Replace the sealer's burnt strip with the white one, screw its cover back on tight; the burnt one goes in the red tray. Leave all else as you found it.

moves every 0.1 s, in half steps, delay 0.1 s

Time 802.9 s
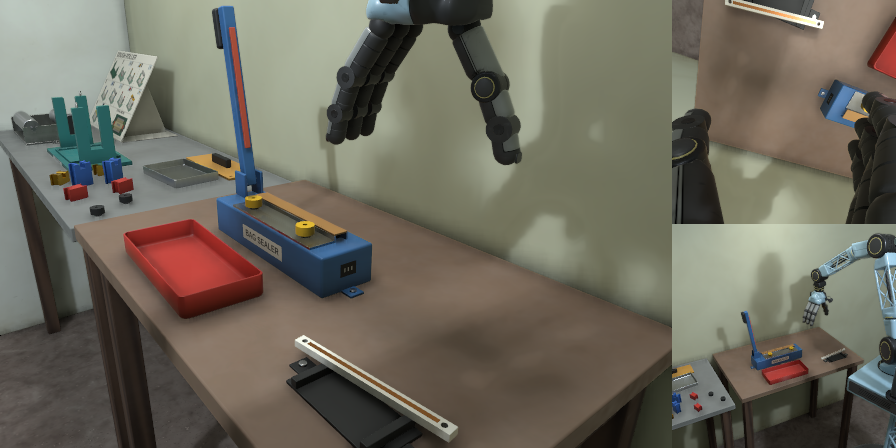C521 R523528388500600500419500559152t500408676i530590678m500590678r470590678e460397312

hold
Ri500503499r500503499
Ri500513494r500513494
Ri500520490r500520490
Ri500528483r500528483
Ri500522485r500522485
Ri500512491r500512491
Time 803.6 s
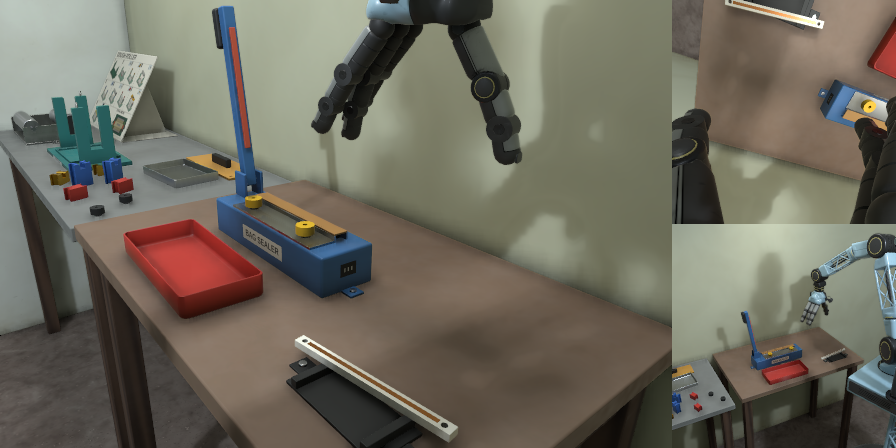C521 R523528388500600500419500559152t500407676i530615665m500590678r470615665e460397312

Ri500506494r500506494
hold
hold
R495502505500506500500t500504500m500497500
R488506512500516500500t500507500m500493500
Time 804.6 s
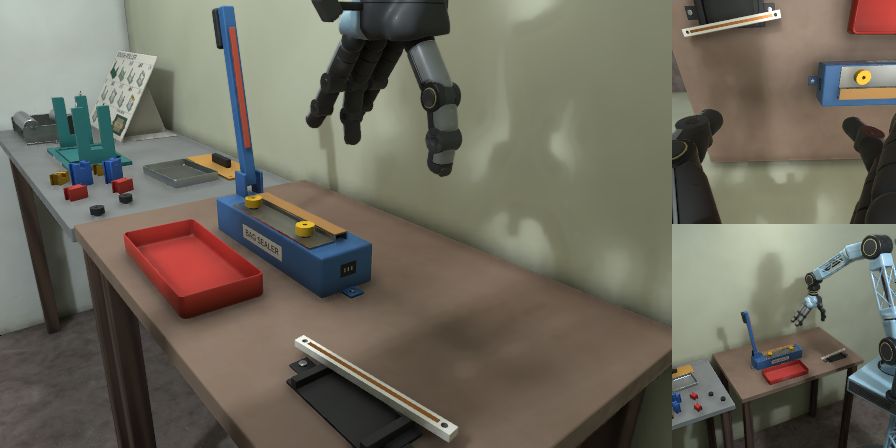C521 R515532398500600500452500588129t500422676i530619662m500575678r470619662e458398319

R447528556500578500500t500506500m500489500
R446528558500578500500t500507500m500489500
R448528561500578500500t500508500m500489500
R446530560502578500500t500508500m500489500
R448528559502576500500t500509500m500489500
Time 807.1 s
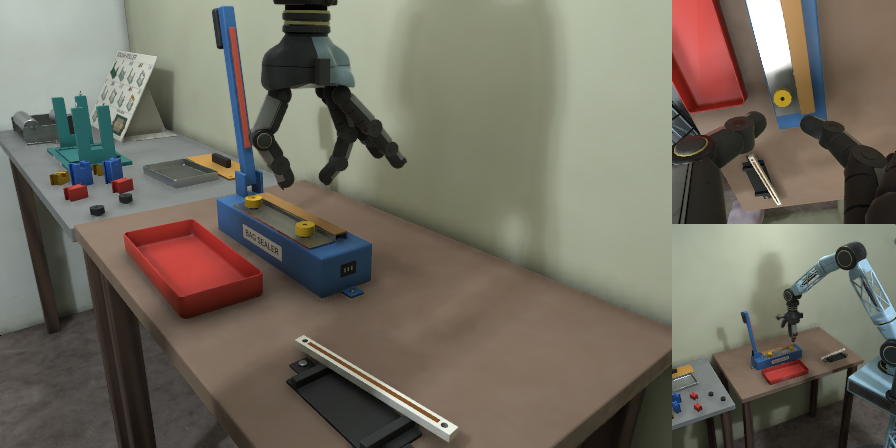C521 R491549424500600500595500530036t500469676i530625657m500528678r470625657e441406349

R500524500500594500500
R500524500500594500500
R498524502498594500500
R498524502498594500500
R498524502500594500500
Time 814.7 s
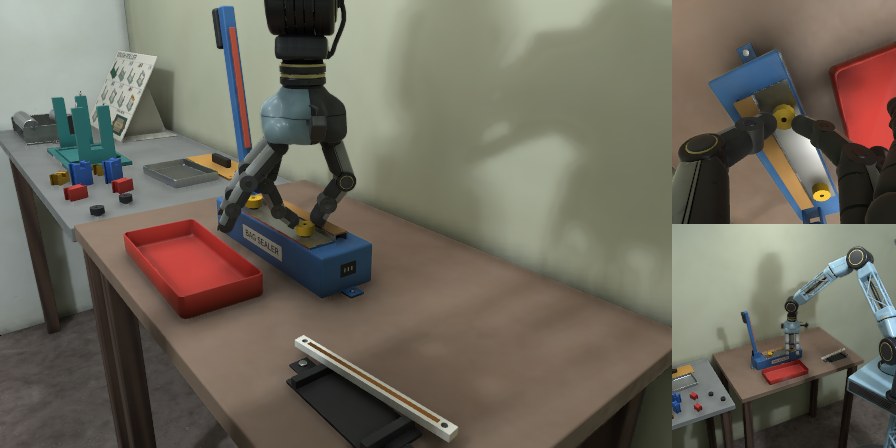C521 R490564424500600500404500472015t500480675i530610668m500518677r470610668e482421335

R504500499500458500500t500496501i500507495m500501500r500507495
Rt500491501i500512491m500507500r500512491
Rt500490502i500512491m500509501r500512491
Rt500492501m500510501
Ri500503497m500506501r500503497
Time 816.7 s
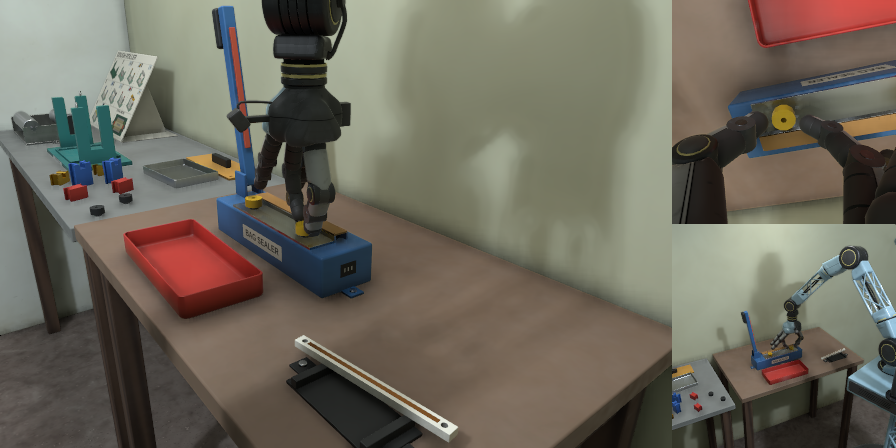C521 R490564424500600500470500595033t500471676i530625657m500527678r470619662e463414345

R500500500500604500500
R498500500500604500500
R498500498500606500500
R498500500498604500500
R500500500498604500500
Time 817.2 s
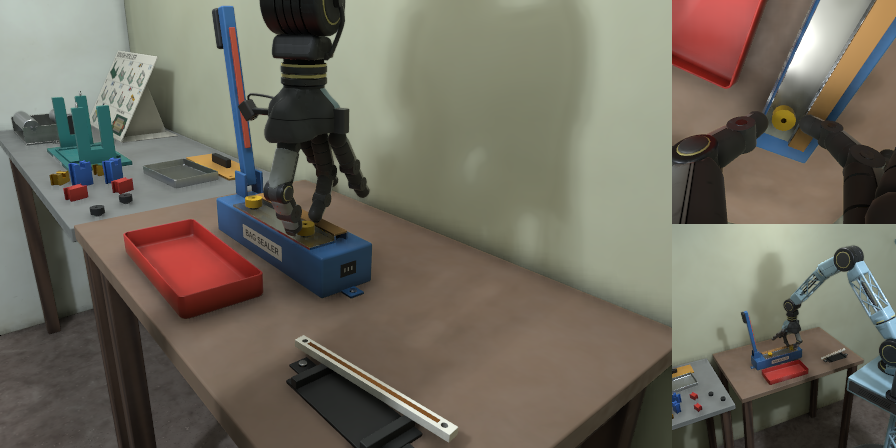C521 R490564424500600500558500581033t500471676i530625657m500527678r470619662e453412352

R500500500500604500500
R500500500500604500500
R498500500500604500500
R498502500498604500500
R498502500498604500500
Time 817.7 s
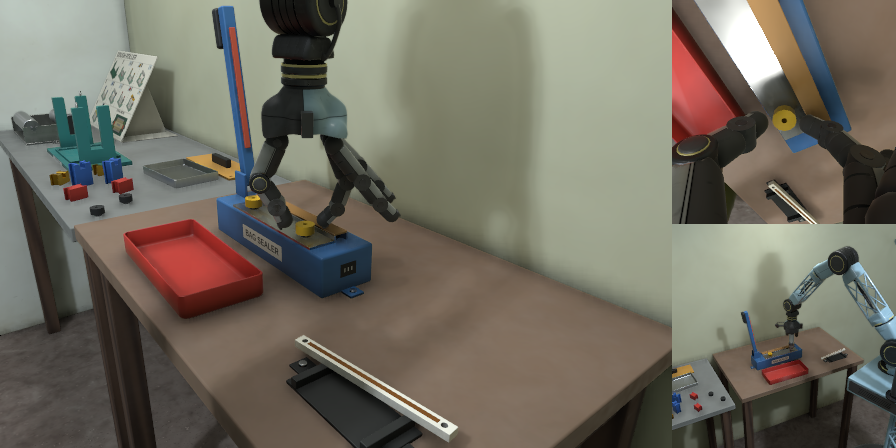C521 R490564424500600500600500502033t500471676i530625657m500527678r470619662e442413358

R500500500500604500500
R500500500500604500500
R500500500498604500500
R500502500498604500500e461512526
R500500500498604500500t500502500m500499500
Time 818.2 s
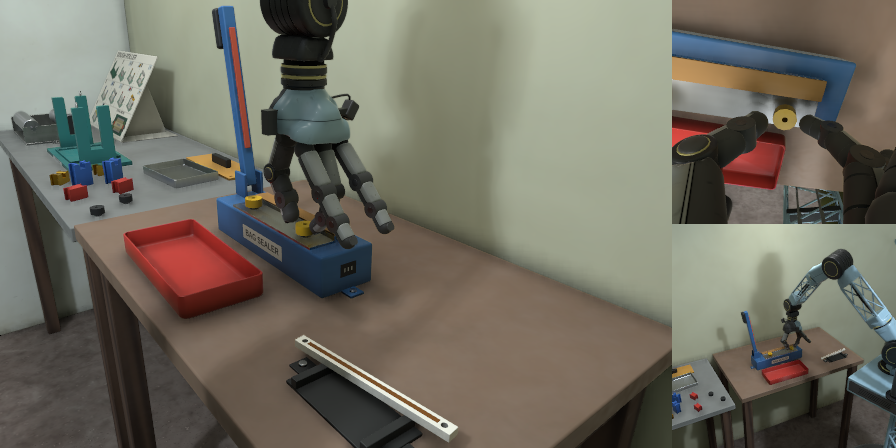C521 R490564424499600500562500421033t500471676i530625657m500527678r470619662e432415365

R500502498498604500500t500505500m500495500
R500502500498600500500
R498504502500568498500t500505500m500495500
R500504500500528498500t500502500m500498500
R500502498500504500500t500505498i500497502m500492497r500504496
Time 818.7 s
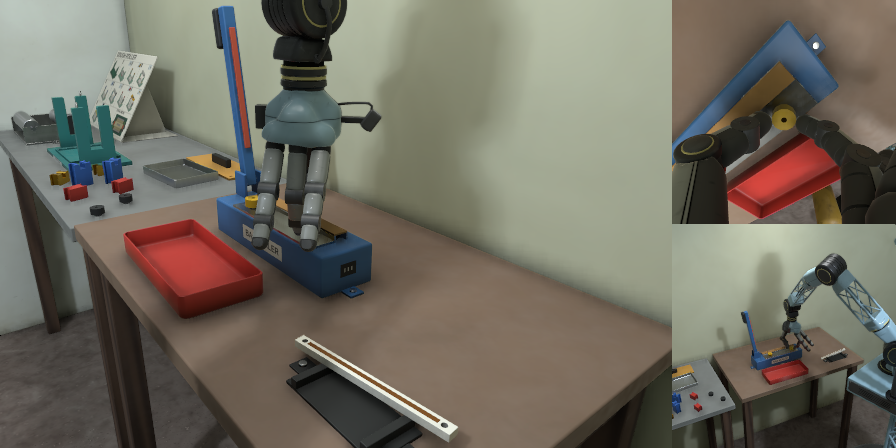C521 R490564425500600500483500402025t500475676i530625657m500523678r470619662e422418371

R502502500500494500500t500509497i500493506m500485495r500501500
R500502500500462500500t500511496i500493506m500483494r500497502
R500500500500424500500i500492506r500495504
R502500500500400500500t500508497i500492506m500486495r500492506
R502502500500394500500t500504499i500492506m500492498r500493505
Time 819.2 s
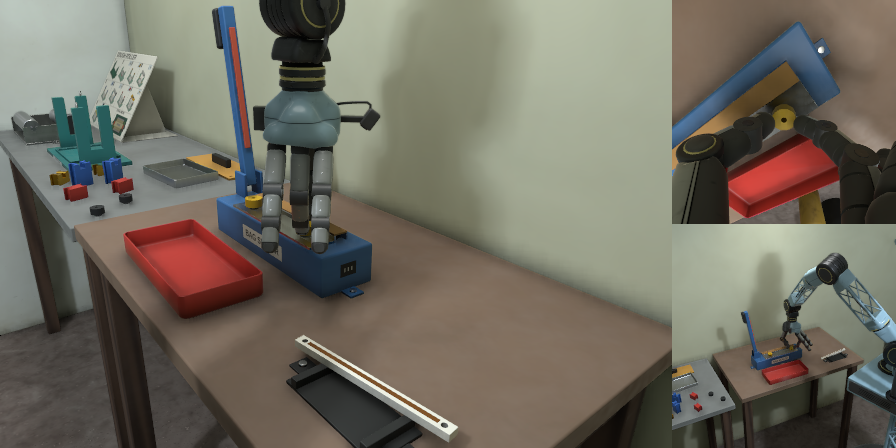C521 R490565424500600500505500400019t500478675i530618663m500520677r470616664e425417369

R500500502500394500500t500502500i500493505m500494499r500499500
R500500502502394500500i500497502m500494498
R500502502502394500500i500500499r500502498
R500502502502394500500i500503498m500492497
R500500502500394500500i500503498
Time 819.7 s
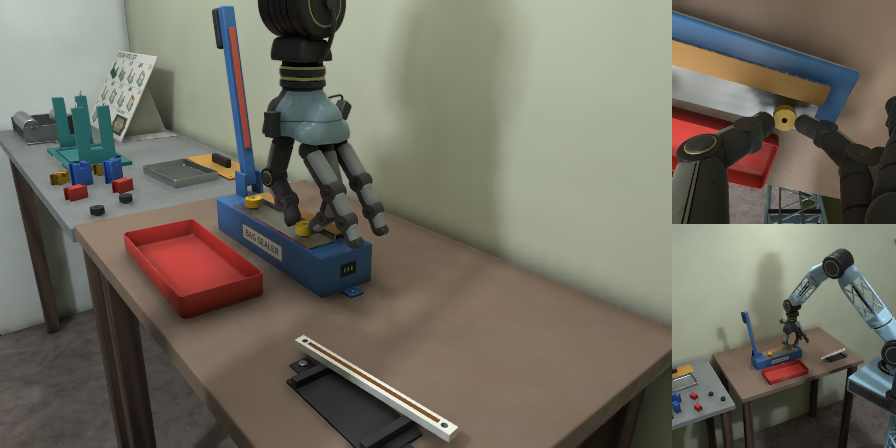C521 R490565424500600500583500444021t500478675i530609669m500522678r470612666e435414363

R500500502500394500500r500501500
R500502502502394500500i500501499m500493498
R500502502502394502500
R500500502500394502500r500500499
R498500502500396500500r500502498
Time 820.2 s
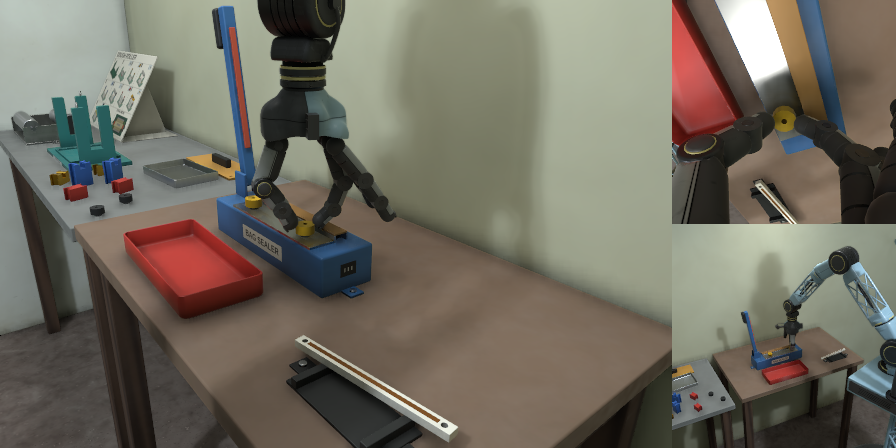C521 R490565424500600500597499525020t500478675i530612666m500521677r470614666e446412356

R498500502500396500500t500503499r500501499
R498502500500396500500e549504469
R500502500500394502500t500504499r500499501
R500502498502396502500
R500502500502396500500
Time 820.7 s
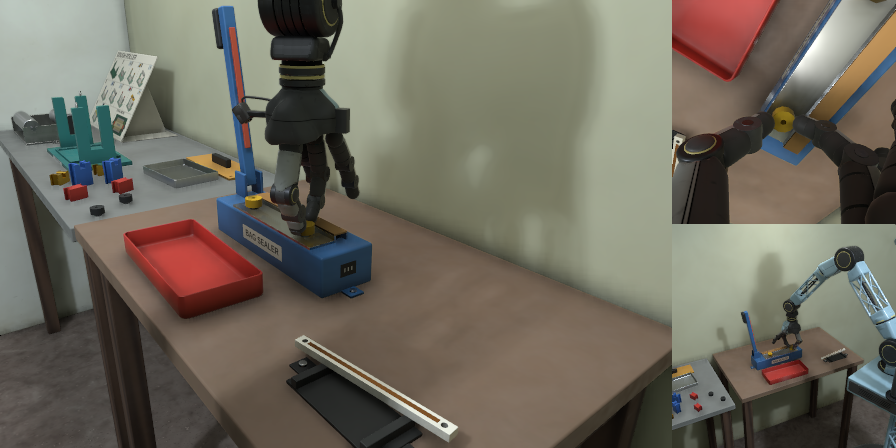C521 R490565425500600500529500596019t500478676i530613666m500520677r470614665e457413349

R500502500500396500500
R500502500500394500500m500495499
R502502500500396500500
R502502500500396500500
R502502500500396500500
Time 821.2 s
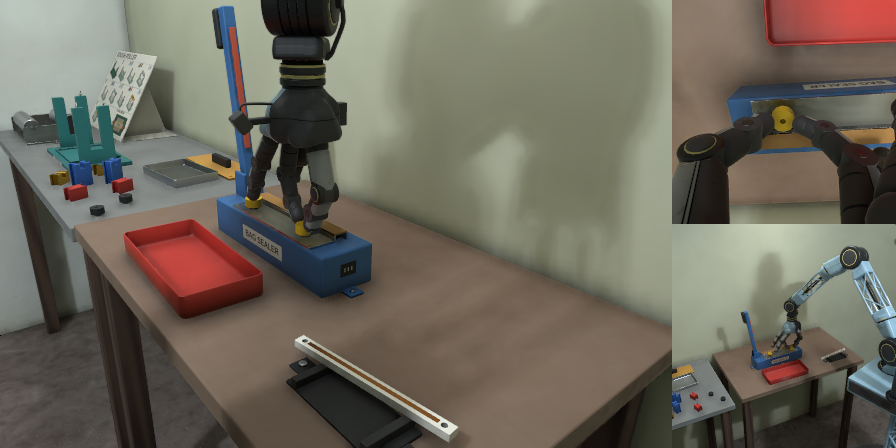C521 R490564424500600500441500581019t500478676i530613666m500519677r470614666e468415343

R502502500500396500500
R502502500500396500500
R502502500500394500500
R502502500500394500500
R500504500500398500500
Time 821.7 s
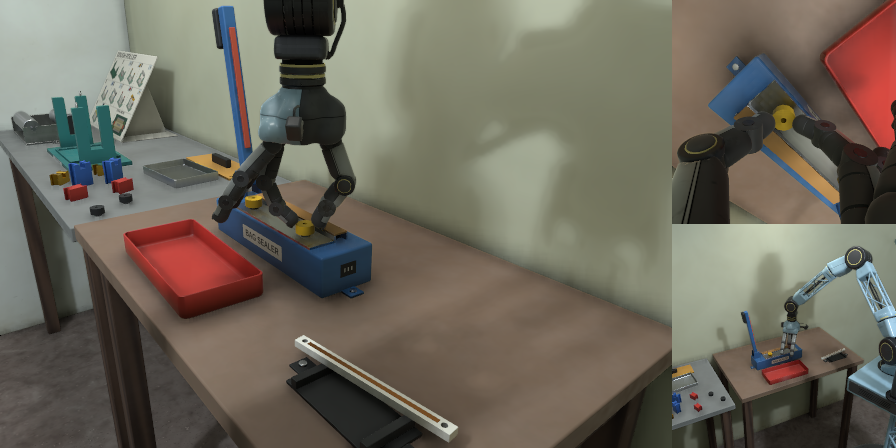C521 R490564424500600500400500502018t500479675i530613666m500520677r470613666e478420337

R502504500500402500500t500503499
R502502498500432500500t500501500m500498500
R502500498500470500500t500499500m500501500
R502500498t500498500
Rt500498500m500501500
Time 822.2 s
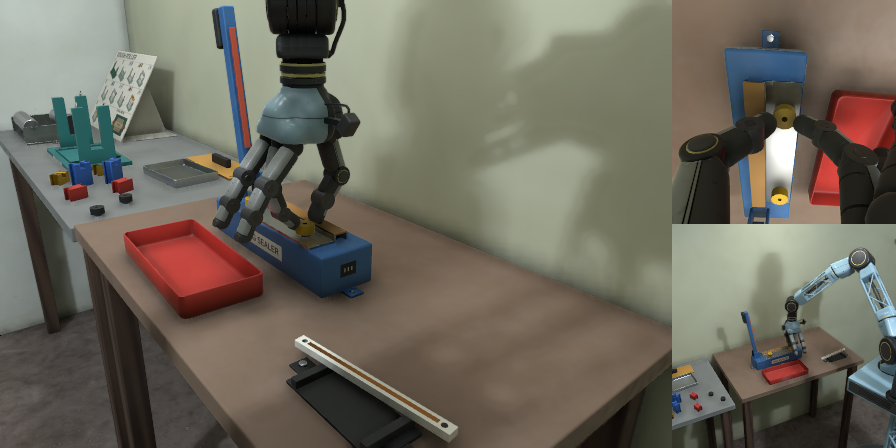C521 R490564425500600500421500439017t500480675i530613666m500520678r470613666e486424332

R502500498t500497500m500501500
Rt500497500m500502500
Rt500494500i500503498m500506500r500503498
Rt500494500i500507495m500507500r500507495
Ri500509493m500504500r500508493
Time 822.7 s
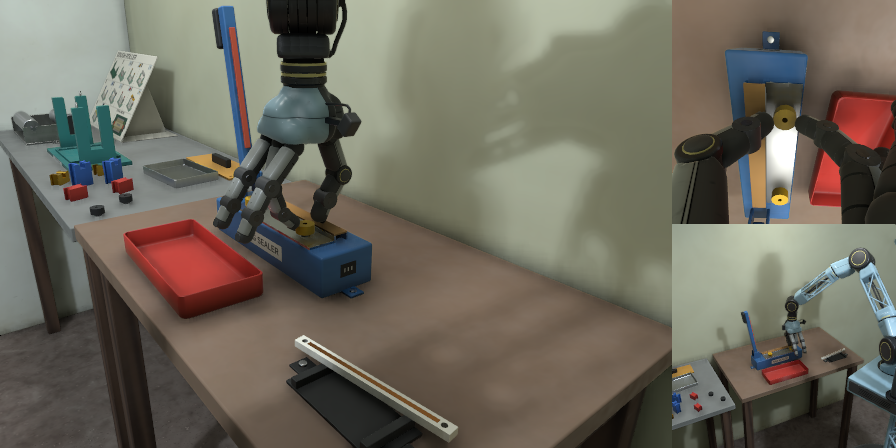C521 R490564424500600500421500439024t500476675i530613666m500523678r470614666e486424332

R498500500500514500500t500497501i500508494r500507494
R498500500500550500500i500505496
R500500500500584500500i500503498r500503497
R498500502500600500500r500505496
R500500500500604500500i500502498
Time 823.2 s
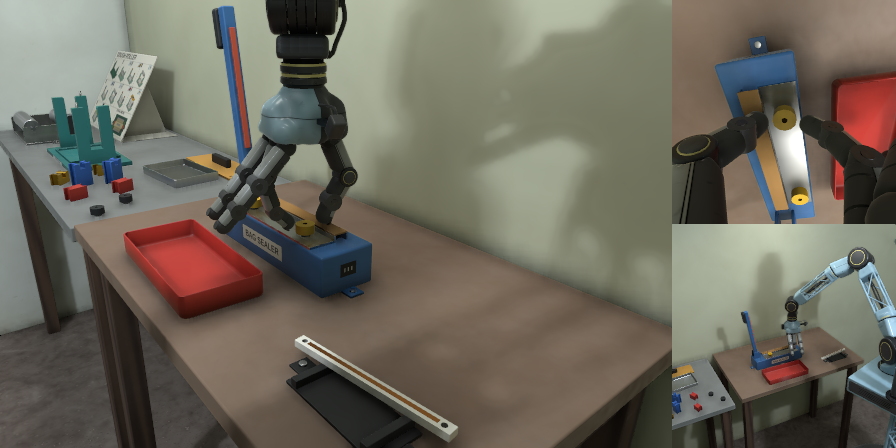C521 R490564424500600500406500466033t500471676i530623658m500527678r470620661e482422334

R500500500500604500500i500501499e462480520
R500500498500604500500r500504496
R500500500500604502500
R498498500500606502500r500503497
R498500500500606500500r500504496
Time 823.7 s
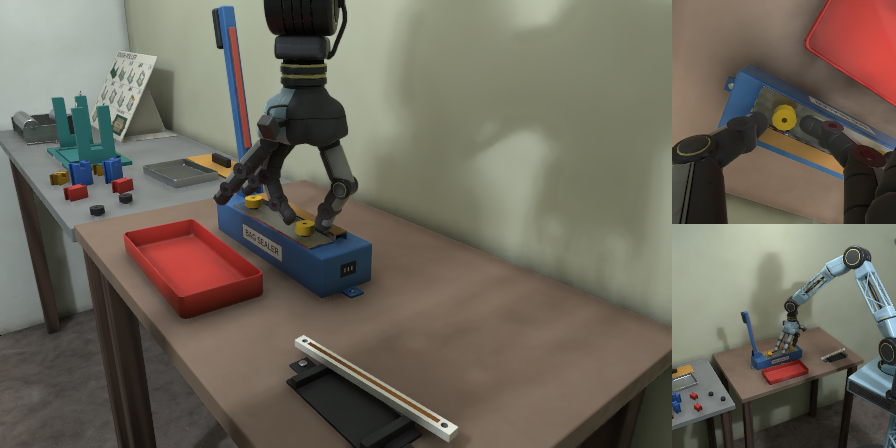C521 R490564424500600500416500555033t500471676i530624657m500527678r470622659e472417340

R500500500500604500500
R500500500500604500500
R500500500498604500500r500503497
R498500500498604500500
R498500500500604500500
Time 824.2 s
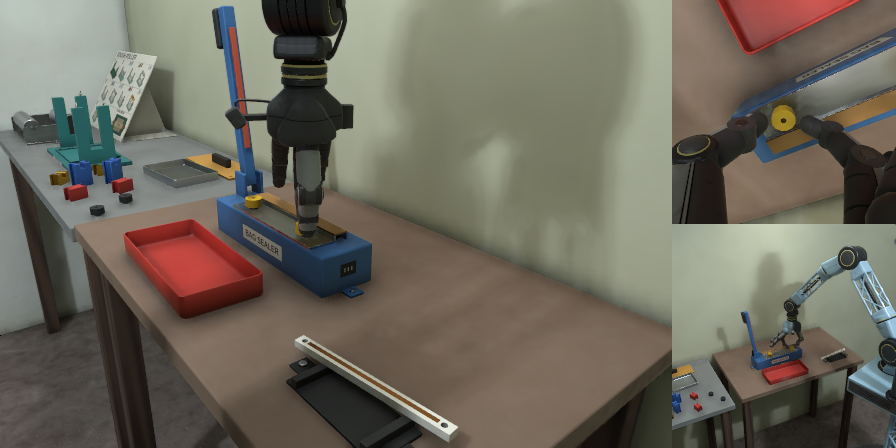C521 R490564424500600500485500599033t500471676i530625657m500527678r470622660e461414347

R500500498500604500500
R500500498500604500500r500503497
R498500500500604500500
R498500500500604500500
R500500500498604500500r500503497
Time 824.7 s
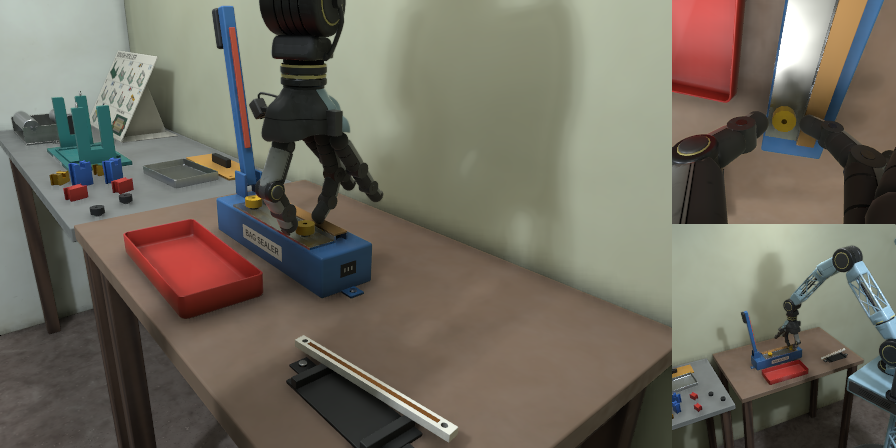C521 R490564424500600500570500572033t500471676i530625657m500527678r470620661e450412353

R500500500498604500500
R500502502500604500500
R500500500500604500500r500503497
R500500500498604500500
R500500500498604500500r500503497
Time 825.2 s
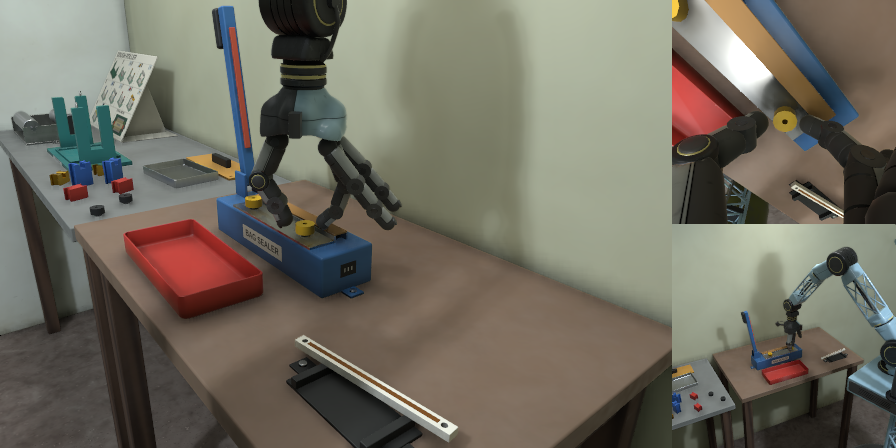C521 R490564424500600500598500478033t500471676i530624657m500527678r470619662e440413360

R498502500500604500500r500503497
R500500498500604500500
R500500500498604500500
R500502500498604500500t500503500m500498500r500509492
R498504500498604500500t500505500m500496500r500509492
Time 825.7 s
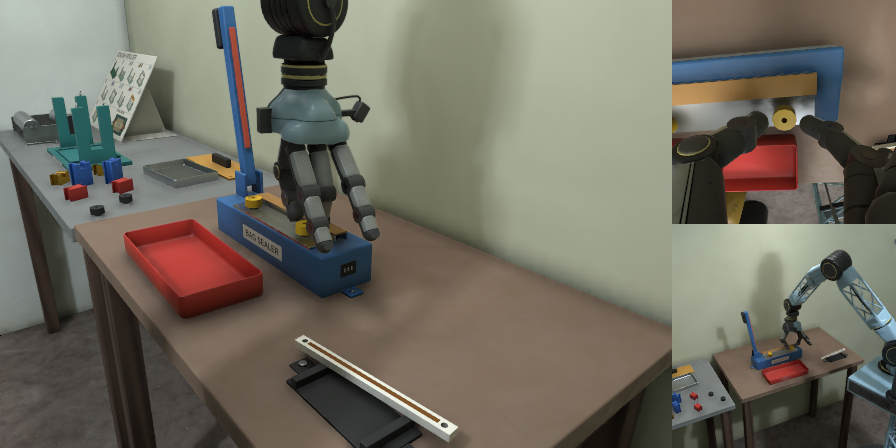C521 R490564424499600500541500409033t500471676i530625657m500527678r470616665e429415366

R500502500498592500500t500505500
R500502500500556500500t500505500m500496500
Rt500504500m500496500
Rt500501500m500499500
R500504498498486500500t500505498i500497502m500492498r500503497
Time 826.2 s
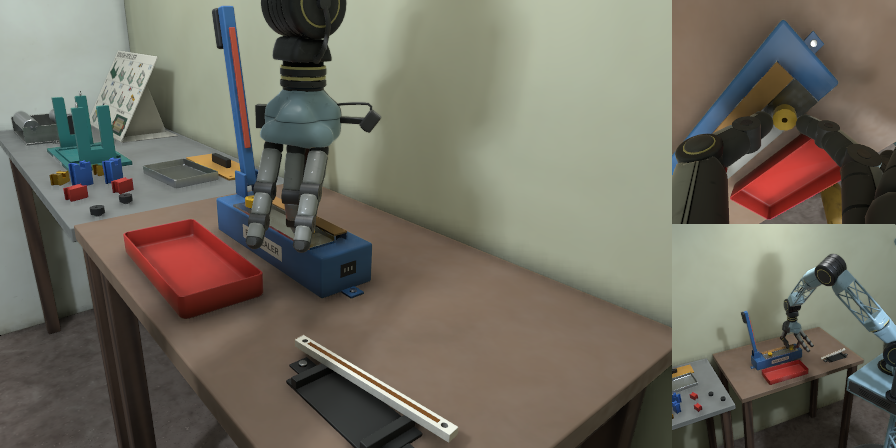C521 R490564425500600501480500402024t500476676i530625657m500523678r470620661e422418371

R500504500498450500500t500511496i500493506m500485495r500499501
R500502500500414500500t500513495i500493506m500481493r500495504
R502500498502396500500i500492506r500493505
R500500500502392500500t500513496i500492506m500481493r500493505e550484467
R500500500500394500500i500492506r500493505
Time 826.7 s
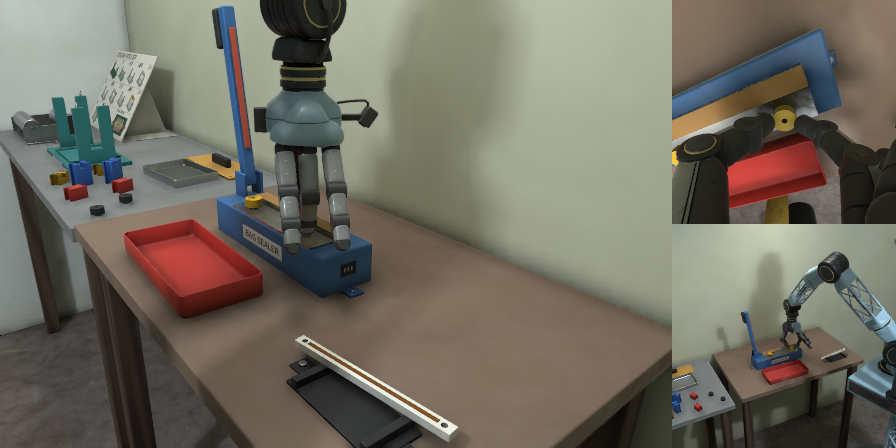C521 R490565424500600500520500402020t500478675i530618662m500521677r470616664e427416368

R502500500500394500500i500492505r500492505
R500502502502394500500t500511496i500492505m500483494
R502500502502394500500t500508497i500493504m500486495r500497502
R500500502502396500500i500494503m500487495r500498501
R500502502502396500500t500507498i500496502m500488496r500499500
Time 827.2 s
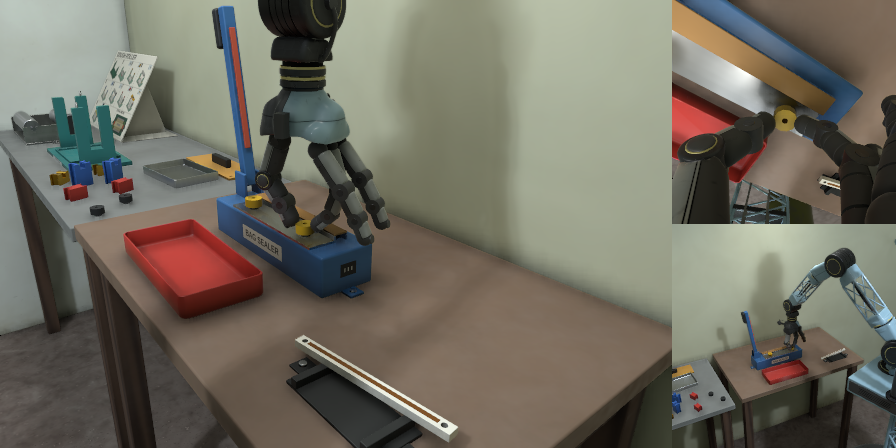C521 R490565424500600500591500458020t500479675i530606671m500522678r470605672e438413361

R500500502502396500500t500503499i500501499m500494498r500502498
R500500502500394500500i500506496m500493498r500504497
R499500504500394500500t500504499i500508495r500506496
R499502504500396500500i500507496r500505497
R500500502502396502500i500506497r500504497
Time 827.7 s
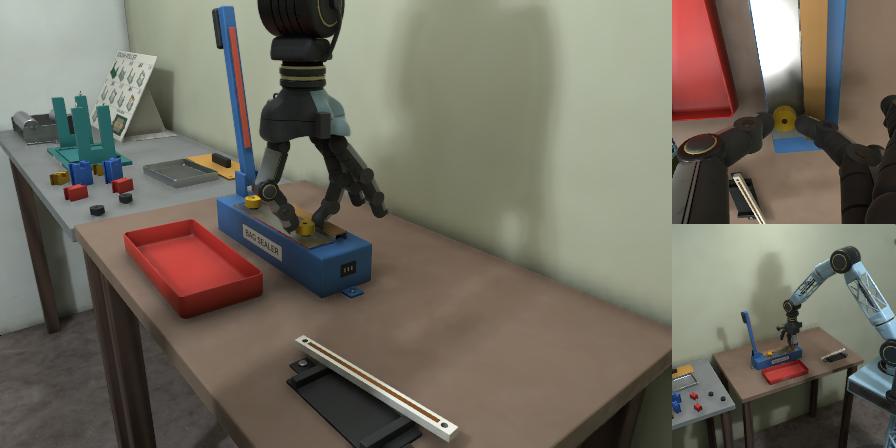C521 R490565424501600500583500555021t500478676i530607670m500522678r470608669e448413354

R498502502502396502500m500494498r500503498
R498502502500394500500i500502499
R498502502500394500500e549508473
R498502502500396500500
R500502500500396500500
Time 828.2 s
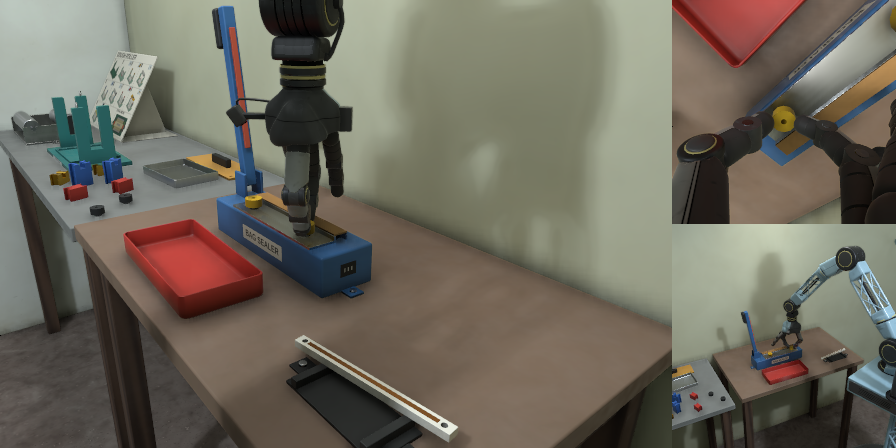C521 R490565424500600500505500600021t500477676i530613667m500521677r470612666e459413348

R500502500500396500500
R500502500500396500500
R500502500500396502500
R500502500500394502500
R500502500500394500500
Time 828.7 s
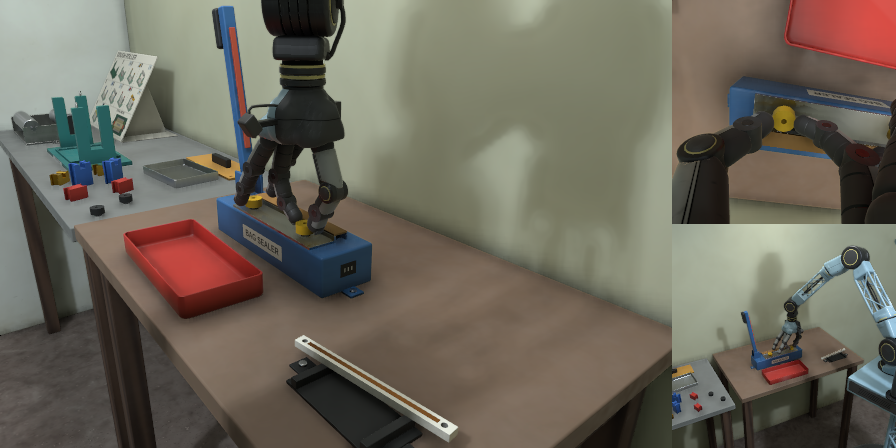C521 R490565424500600500424500565021t500477676i530613667m500521677r470612666e470416342

R500502500500396500500
R500502500500396500500
R502502500500396500500
R500502500500398500500
R500500500500408500500t500504499m500496499r500501500e546528475
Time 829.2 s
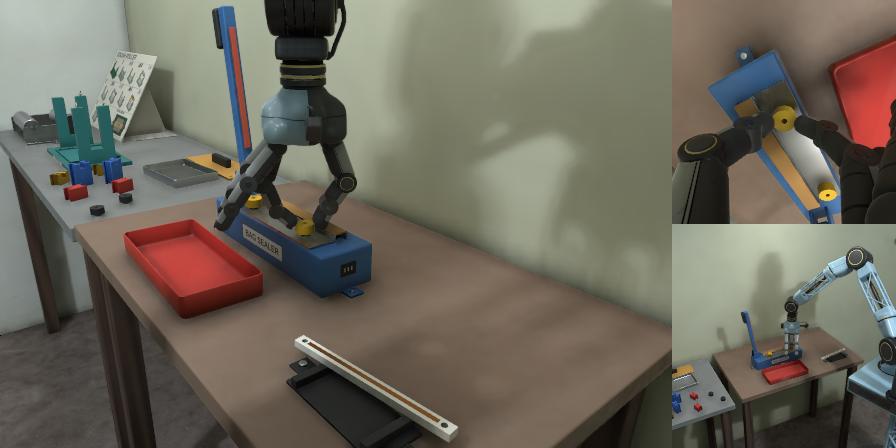C521 R490565424500600500402500478021t500477676i530613667m500521677r470612666e481421335

R500500500500444500500t500501500m500499500r500501500
R500498500500478500500t500499500m500500499r500499500
R500498500t500498500m500501500
Rt500497500
Rm500502500
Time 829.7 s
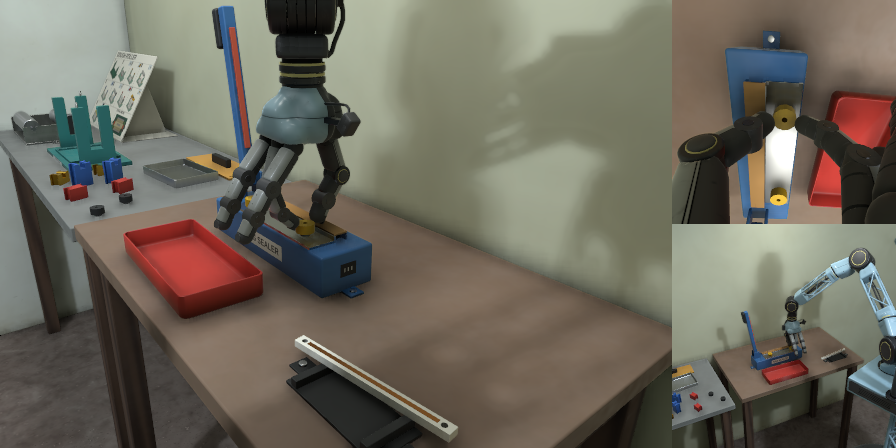C521 R490564425500600500421500438021t500477676i530613667m500522677r470612667e487425332

Rt500496500m500504500r500501500
Rt500496500m500504500
Rt500495500i500504497r500505497
Ri500508494r500508494
R498500500500526502500t500498500i500509493m500501501r500509493
